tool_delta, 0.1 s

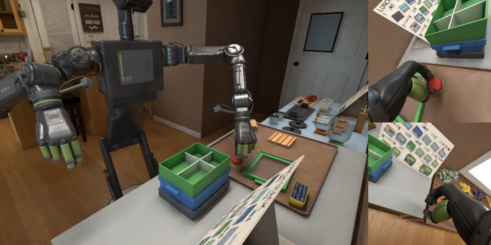R -286 297 435, -3 100 5, 60 6 -80, 16, tips 15 31 124, 24 62 125, 6 63 125, -10 40 66, -21 39 60. L 223 449 695, -1 100 2, -2 -2 100, 30, tips 15 -25 124, 23 -70 125, 6 -70 125, -10 -41 60, -21 -40 55. Base. Camera 512, 0 40 92, 100 0 0

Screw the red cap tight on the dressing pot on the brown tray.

R500498500500500500501i499500500m500500500r500500500l501500500 L501501493500500500504t500503500i500499500m500500500r500500501l500501504 B500500500
